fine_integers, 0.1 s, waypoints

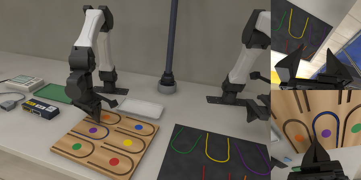R 365 -257 38, 0 -1 -100, 96 -27 1, 0. L 398 295 143, 6 -1 -100, -5 100 -2, 75. Camera 945 -10 522, -86 -15 -49, -17 99 0
36481,-25668,3828,24912,18966,-80,0,39809,29464,14297,-765,30768,-254,7500

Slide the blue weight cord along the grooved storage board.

36480,-25631,3140,24906,18966,-69,0,39810,29460,14297,-763,30768,-254,7500
